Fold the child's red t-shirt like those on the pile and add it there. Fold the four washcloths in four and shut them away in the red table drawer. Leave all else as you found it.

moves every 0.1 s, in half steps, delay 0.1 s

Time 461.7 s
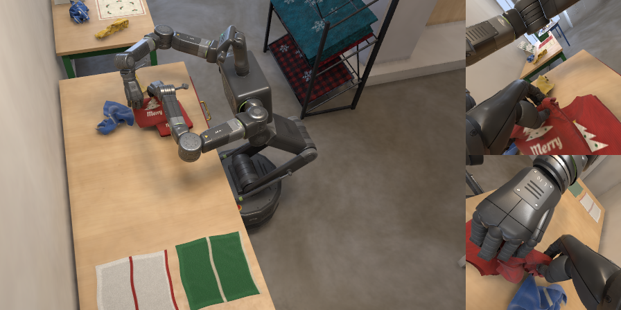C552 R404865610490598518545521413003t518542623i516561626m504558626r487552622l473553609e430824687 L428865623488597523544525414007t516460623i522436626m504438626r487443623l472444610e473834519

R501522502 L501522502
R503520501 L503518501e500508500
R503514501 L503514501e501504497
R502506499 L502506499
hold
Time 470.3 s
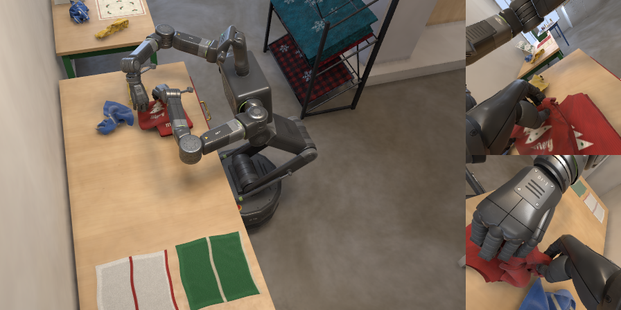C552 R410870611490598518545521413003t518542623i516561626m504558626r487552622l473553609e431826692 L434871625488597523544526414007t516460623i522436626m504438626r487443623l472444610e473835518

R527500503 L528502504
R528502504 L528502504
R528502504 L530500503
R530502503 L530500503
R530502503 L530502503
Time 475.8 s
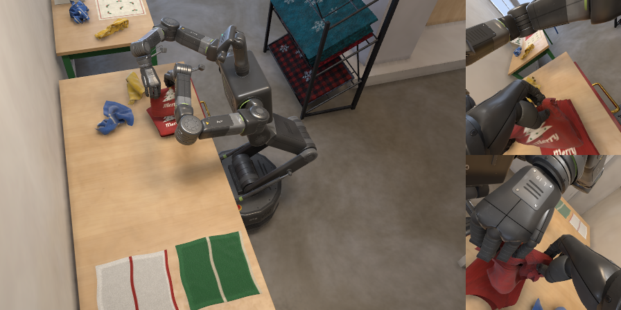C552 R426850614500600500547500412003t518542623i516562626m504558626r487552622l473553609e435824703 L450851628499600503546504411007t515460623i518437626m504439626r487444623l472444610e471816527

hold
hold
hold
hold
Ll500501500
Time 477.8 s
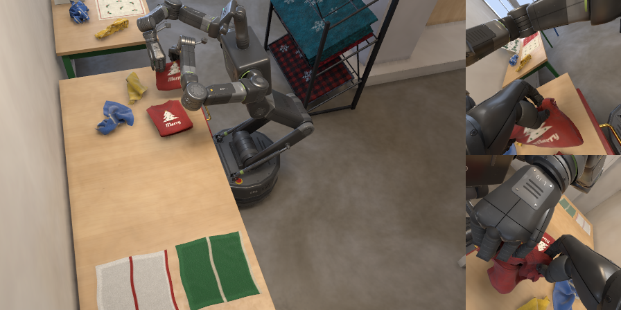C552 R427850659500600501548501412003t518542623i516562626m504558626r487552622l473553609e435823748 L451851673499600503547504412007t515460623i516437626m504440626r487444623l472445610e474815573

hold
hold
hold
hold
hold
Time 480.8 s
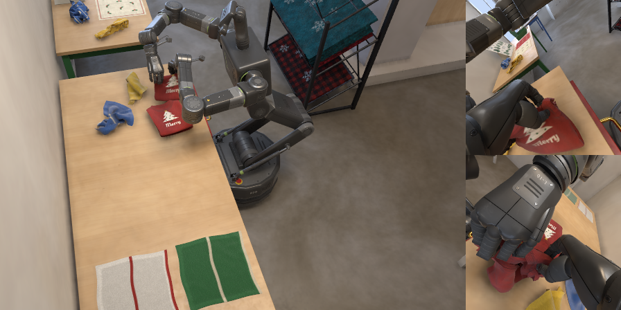C552 R424871661499600503539503408003t518542623i516562626m504558626r487553622l473553609e437831753 L449872673497600506538507408007t516460623i516437626m504440626r487444622l472445610e473831570

hold
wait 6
Lt504471485i504523492m500511495l500499500
Lt502485494i504516495m500507497r500499499l500497500
Lt500503500i503505498m500500499r500494499l500492500
Lt498507501i501501499m500498500r500493499l500492500
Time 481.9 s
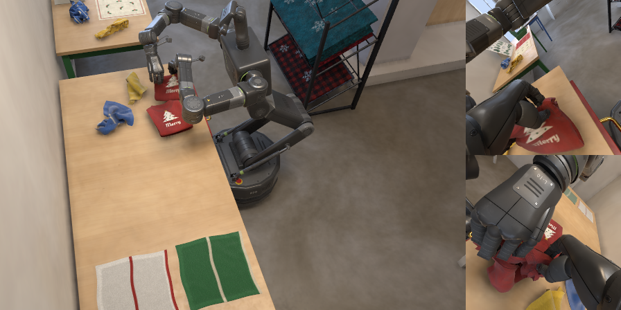C552 R424871661499600503539503408003t518542623i516562626m504558626r487553622l473553609e437831753 L449872673497600506538507408007t517461623i520437626m504440626r487444622l472444610e473831570

Lt498507501
Li501500500m500499500
Lt499502500
hold
Lt500499500
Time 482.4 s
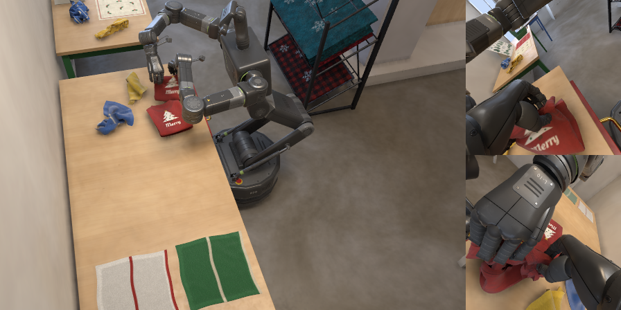C552 R424871661499600503539503408003t518542623i516562626m504558626r487553622l473553609e437831753 L449872673497600506538507408017t515470625i521438625m504438625r487437621l472436610e473831570

hold
hold
Lt500499500
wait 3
Lt501494499i500502500m500501500r500505500l500505500
Lt502483495i499508498m500504499r500506500
Lt503474490i499513495m501507497l501505500
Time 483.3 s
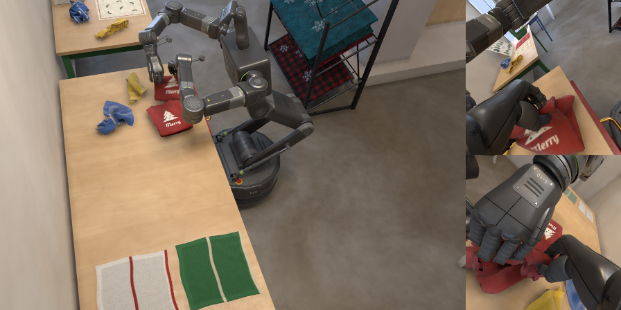C552 R424871661499600503539503408003t518542623i516562626m504558626r487553622l473553609e437831753 L449872673497600506538507408013t515466624i521439625m504438625r487440621l472438610e473831570

Lt503476490i499513495m501507497r500504500l501503500
Lt505472485i499517493m501509496
Lt505470484i499519492m500509496
Lm500510496
Lt505470484i500520492l500501500
Lr501501500
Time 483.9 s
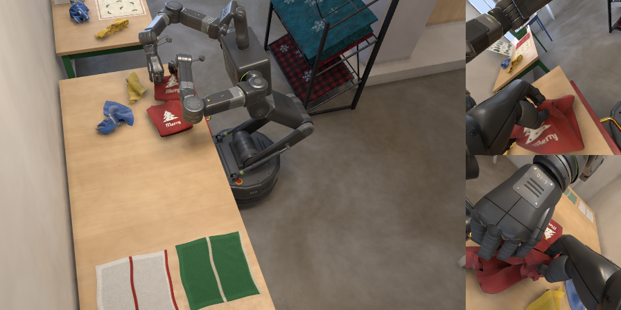C552 R424871661499600503539503408003t518542623i516562626m504558626r487553622l473553609e437831753 L449872673497600506538507408003t515459622i520440625m504441624r487445622l473442610e473831570

Li500521492m500511496l500502500
Lt505469483r500502500
Li497521491
Li496521491m501512495r500502500l500501500
Li497522491
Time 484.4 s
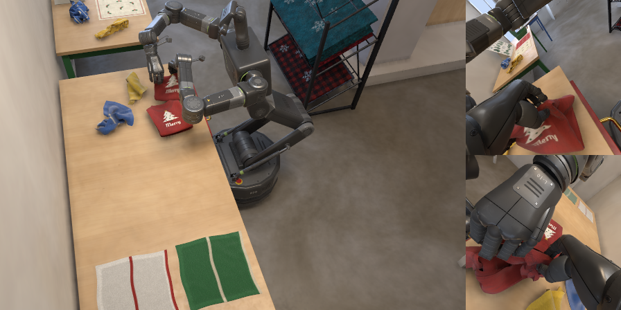C552 R424871661499600503539503408003t518542623i516562626m504558626r487553622l473553609e437831753 L449872673497600506538507408003t515459622i521440625m503441625r487446622l473444610e473831570

hold
Lt504467482m501512495r500501500l500501500
hold
Lr500502500
Lm501513494
Ll500501500
R502492499 L502494499r500501499
R501486497 L502486499
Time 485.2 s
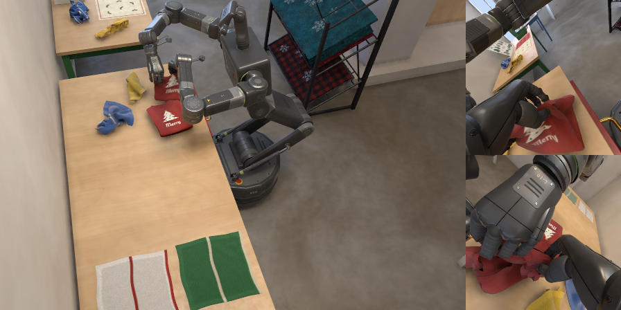C552 R424871661499600503539503408003t518542623i516562626m504558626r487553622l473553609e437831753 L449872673497600506538507408003t517459623i527442626m503441626r487448622l472446610e473831570

R501476497 L501476497
R500468496 L502468496
R500462496 L500462496
R500460496499500498500 L500462496497500499500e501472502
R500460496 L500460496e500472504
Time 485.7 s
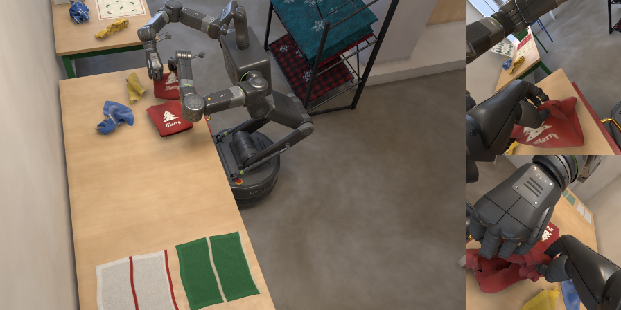C552 R423865661499600503539503408003t518542623i516562626m504558626r487553622l473553609e436829752 L449866672497600506538507408003t517459623i527442626m503441626r487448622l472447610e473828570

R500460496 L502460496e502474503
R499458494498502501500 L502458496
R499458494 L501458495
R499458494 L499456494499500498500
R499456494500498500500 L499458494497500499500
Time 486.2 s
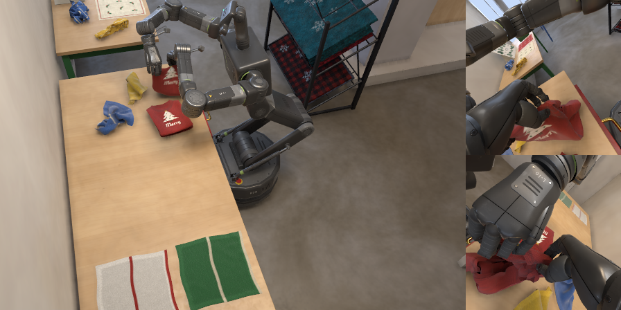C552 R423856660499600502538502407003t518542623i516562626m504558626r487553622l473553609e436826751 L449856671498600505538506408003t517459623i527442626m503441626r487448622l472447610e474822571

R498456492 L500456493497500499500
R498454492 L500454493497498499500
R499454491499500498500e497476483 L500454493
R499452491e499476487 L500452493497500499500
R498452489e498474480 L499452491497500499500
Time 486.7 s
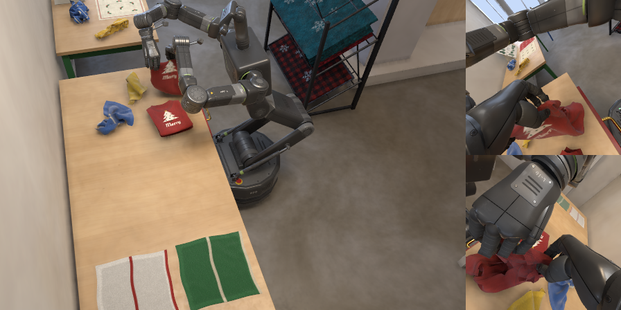C552 R422845658500600501539501408003t518542623i516562626m504558626r487553622l473553609e435821747 L448846670499600503539503408003t517459623i527442626m503441626r487448622l472447610e474817572

R498450489498500501500 L499450491497500499500
R499450487 L499452491497498499500
R498450489500498500500 L500452488
R498456489500498500500 L499456491497500499500
R499466491 L499464491
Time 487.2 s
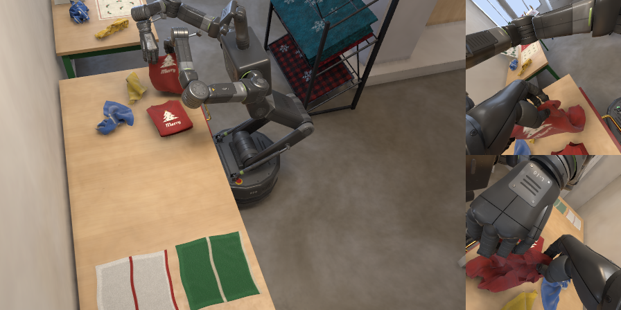C552 R421833656500600500540500408003t518542623i516562626m504558626r487553622l473553609e434815741 L447833667499600501540501408003t517459623i527442626m503442626r487448622l472447610e476810573

R500478493 L501478495
hold
hold
hold
hold
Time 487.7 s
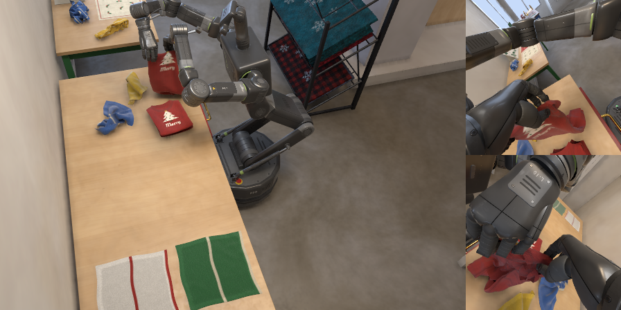C552 R420830655500600500540500408003t518542623i516562626m504558626r487553622l473553609e434814740 L447831667500600500539500408003t517459623i527442626m503442626r487448622l472447610e476809574

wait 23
R502492499 L502490499
R501484497 L501482497500498500500
R499472494 L501472497e504482502
R499466494 L500468496e507480505
R499462494e501478481 L500464496
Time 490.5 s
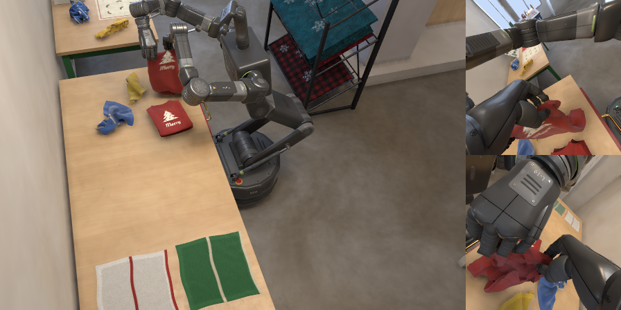C552 R420827655500600500540500408003t518542623i516562626m504558626r487553622l473553609e434812738 L446827666500600500540500408003t517459623i527442626m503442626r487448622l472447610e477806574

R499462494500498500500e502476480 L500462496e504490502
R498460492 L500460496e503482510
R496464493 L499464494500498500500e504484507
R496460493 L497462495e505480509
R497462495 L500464496e502486511
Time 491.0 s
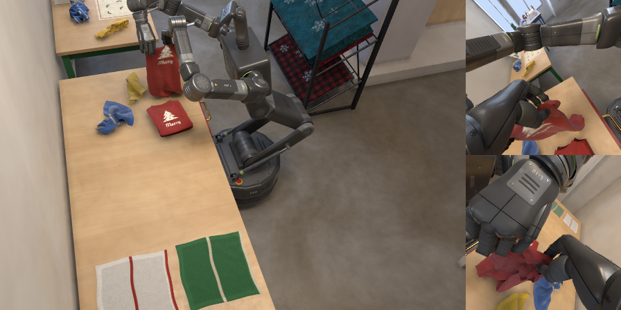C552 R418818653500600500541500409003t518542623i516562626m504558626r487553622l473553609e435806734 L445819665500600500541500409003t517459623i527442626m503442626r487448622l472447610e478801576

R499470494 L501470497
R498478497 L501476497
R501484497 L501484497
hold
L504498500
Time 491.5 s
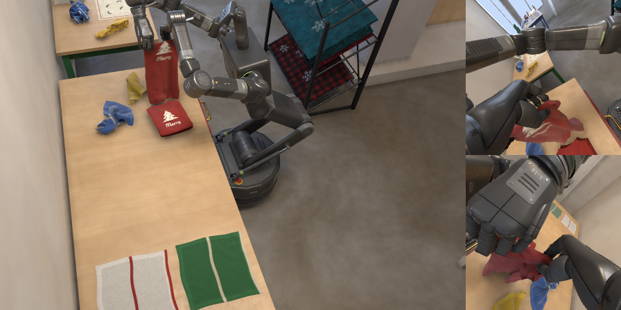C552 R418813653500600500541500409003t518542623i516562626m504558626r487553622l473553609e435804731 L444813665500600500541500409003t517459623i527442626m503442626r487448622l472447610e478800577

hold
hold
hold
hold
hold
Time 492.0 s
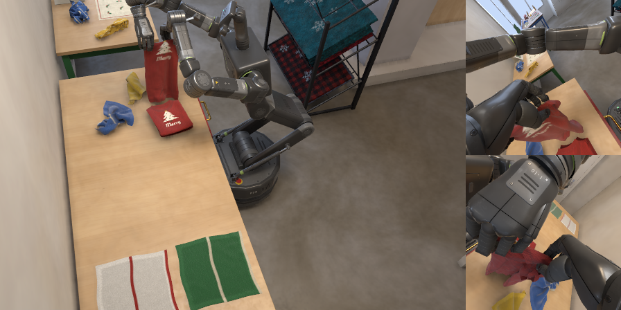C552 R418813653500600500541500409003t518542623i516562626m504558626r487553622l473553609e435804731 L445813665500600500541500409003t517459623i527442626m503442626r487448622l472447610e478800577

hold
hold
hold
hold
hold
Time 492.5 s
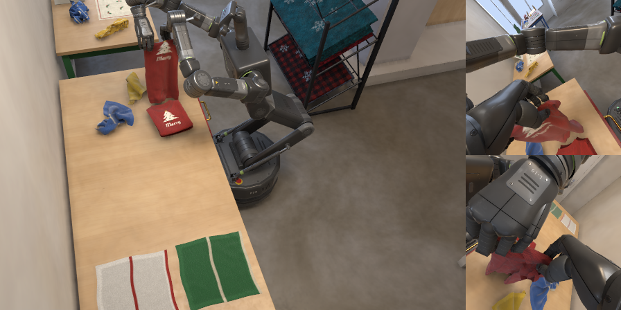C552 R418813653500600500541500409003t518542623i516562626m504558626r487553622l473553609e435804731 L445813665500600500541500409003t517459623i527442626m503442626r487448622l472447610e478800577

hold
hold
R500490496500498500500 L499490498
R493484492 L493482495500498500500
R487474486500498500500 L487474494
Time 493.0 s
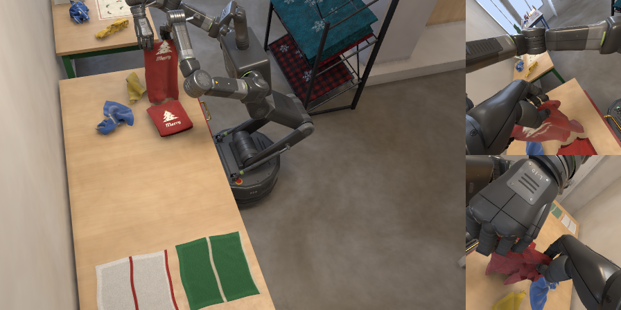C552 R417812653500600500542500409003t518542623i516562626m504558626r487553622l473553609e435804731 L444812665500600500541500409003t517459623i527442626m503442626r487448622l472447610e478799577

R485470483500496500500 L485470490500496500500
R487468482 L484468488
R489472481501496502500 L486470487500496500500
R492478482 L488474488500496500500
R494482482501496502500 L493480488
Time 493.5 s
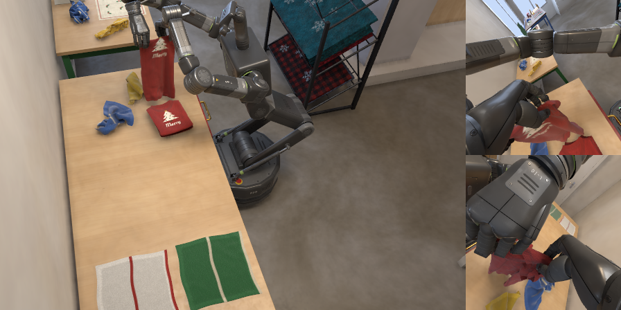C552 R413806649500600500544500410003t518542623i516562626m504558626r487552622l473553609e436800722 L440806662500600500544500410003t517459623i527442626m503442626r487448622l472447610e478797580

R497486483 L498486489500498500500
R503490485498498501500 L501492490498496501500
R506496483 L505496488
R509500483 L508498486
R508502482 L509500483
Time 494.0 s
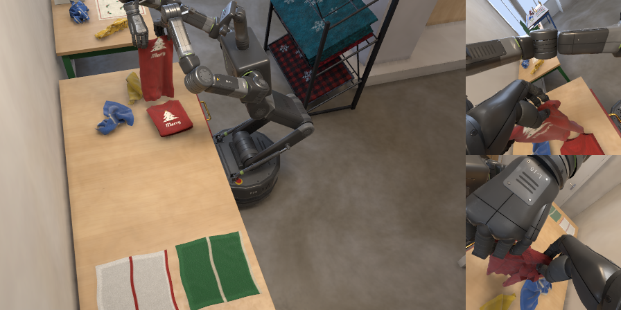C552 R413804645500600500546500411003t518542623i516562626m504558626r487552622l473553609e437798716 L439804660500600500546500411003t517459623i527442626m503442626r487448622l472447610e479796580

R509502481 L509502481
R508502479 L511504480
R509504481500500500500e500498488 L511504480
R509506481e501496490 L512506481
R511508482 L512506484
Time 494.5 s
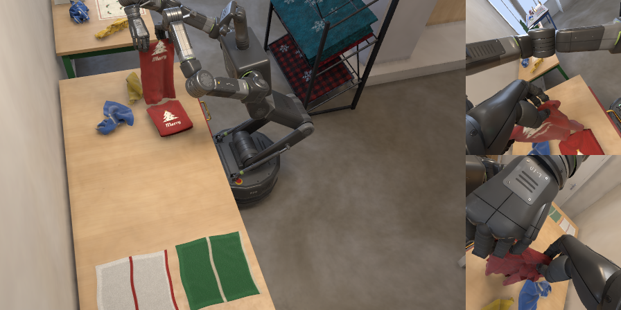C552 R415805640500600500546500411003t518542623i516562626m504558626r487552622l473553609e437798713 L440805655500600500546500411003t517459623i527442626m503442626r487448622l472447610e481797575

R511510482 L512510484
R511510482500500500500 L511510482
R511512482 L511514482
R512514481 L511514482e510508478
R512514481 L513514483
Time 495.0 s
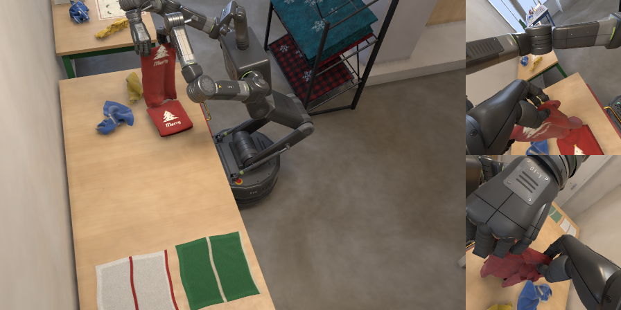C552 R417808636500600500546500411003t518542623i516562626m504558626r487552622l473553609e437799712 L442808651500600500546500411003t517459623i527442626m503442626r487448622l472447610e482800570

R511516482 L513514483
R511514482 L513514483
R511514482 L512514481
R512514481 L511514480
R511514480 L511514480
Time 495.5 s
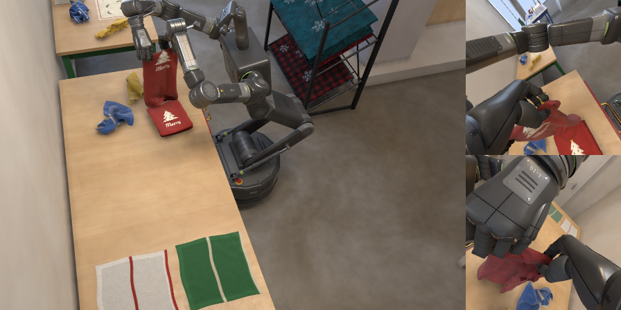C552 R419812631500600500546500411003t518542623i516562626m504558626r487552622l473553609e436801711 L445812646500600500546500411003t517459623i527442626m503442626r487448622l472447610e484802565

R511514480 L512516481
R511516480 L512516481
R511516480 L512516481
R511516480 L511514480
R511516480 L513516479
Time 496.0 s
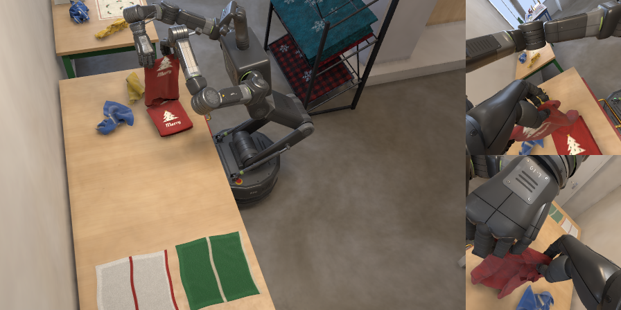C552 R421816626500600500546500411003t518542623i516562626m504558626r487552622l473553609e435803709 L447816641500600500546500411003t517459623i527442626m503442626r487448622l472447610e487806559

R511516480e500500488 L511516480
R511512482 L512514484
R509508488 L509508488
R506504494 L506504494
R502502499
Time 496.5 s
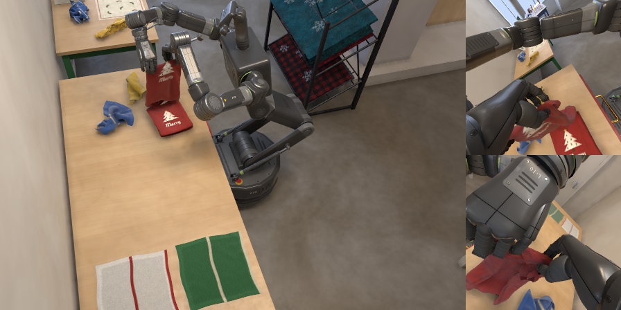C552 R423820622500600500546500411003t518542623i516562626m504558626r487552622l473553609e435804707 L449820636500600500546500411003t517459623i527442626m503442626r487448622l472447610e490810554

hold
hold
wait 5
R503496498 L503498498
R505496493 L508496493
R510496485 L511496487
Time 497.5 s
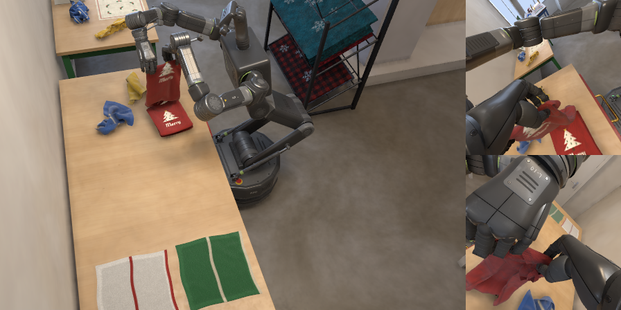C552 R424820621500600500546500411003t518542623i516562626m504558626r487552622l473553609e435804706 L449820635500600500546500411003t517459623i527442626m503442626r487448622l472447610e490810554

R511496482 L513496483
R512496481 L512496481
R511496480 L512496481
R511496480 L512496481
R511496480 L512498481
